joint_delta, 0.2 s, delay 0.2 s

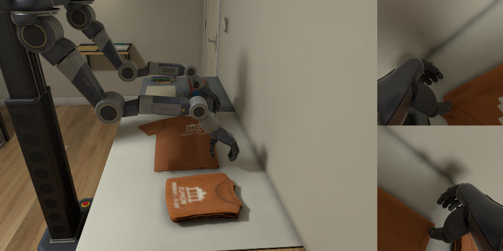R joints -1 38 2 47 -1 -51 0, 653 -192 55, -6 0 -100, 100 0 -6, 52, tips 15 14 124, 21 80 125, 4 80 126, -13 80 122, -27 82 110. L joints 2 39 5 45 1 -51 -7, 656 227 54, -6 0 -100, -100 0 6, 51, tips 14 -14 124, 21 -80 126, 4 -81 125, -13 -81 121, -28 -83 110. Torso joints 686. Base. Camera 462 -1072 661, 6 88 -47, 100 -7 0

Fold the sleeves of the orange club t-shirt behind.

R499454500615501456499501t500499500i500500500m500500500r500500500 L496451500620504455500501t500500500i500499500m500500500r500500500l500500500 B500500500
